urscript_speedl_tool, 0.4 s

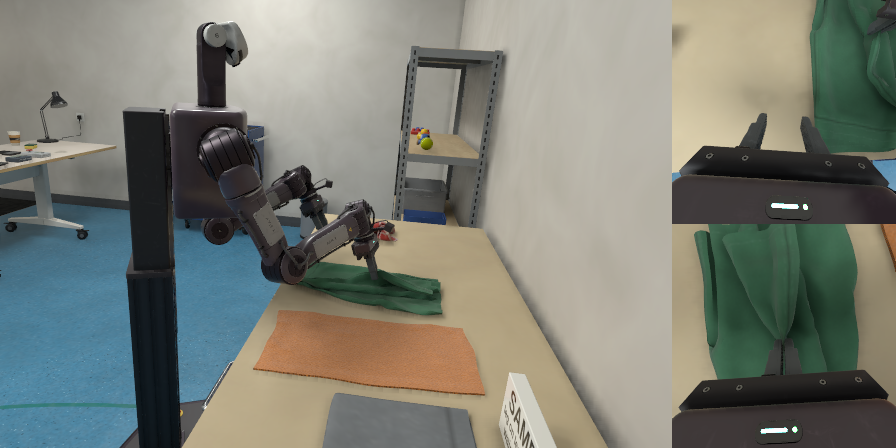R 156 569 1329, 32 94 -10, -30 0 -95, 3. L -10 508 1565, 47 87 -12, -25 0 -97, 48. Base. Camera 1417, 2 29 96, 100 -6 0

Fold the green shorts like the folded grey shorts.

speedl(in_tool([0.018, 0.055, -0.035, 0.04, 0.00, 0.00]), a=5) # right
rq_move(255) # right
speedl(in_tool([0.000, 0.000, 0.000, 0.00, 0.00, 0.00]), a=5) # left
rq_move(143) # left
set_base([0.000, 0.000, 0.000])
